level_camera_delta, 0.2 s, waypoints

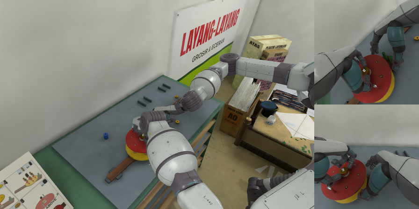R 38 762 738, -35 83 -44, -73 6 69, 100, tips 22 -2 153, 33 118 155, 9 118 154. L -22 751 666, 0 100 0, 53 0 -85, 18, tips 24 -31 133, 28 -84 135, 9 -55 87. Base. Camera 1677, 4 63 78, 100 -7 0

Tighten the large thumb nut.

R500500500500500500501t500500500i500500500m500500500 L500500500500500500501t501501500i497498500m500501505 B500500500
